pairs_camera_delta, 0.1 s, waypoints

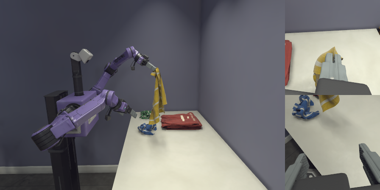R -85 116 1134, 47 49 74, 81 10 -58, 90. L 82 -187 1337, 80 59 -14, -32 21 -92, 2. Base. Camera 1456, -3 -98 -21

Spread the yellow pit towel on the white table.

R: position x=+6 y=+0 z=+3 rotation rx=-0.1 ry=-0.1 rz=+0.1 | L: position x=+0 y=+1 z=+1 rotation rx=+0.1 ry=+2.2 rz=+0.5 grip=-2 | base forward=+0 left=+0 turn_left=+0.0
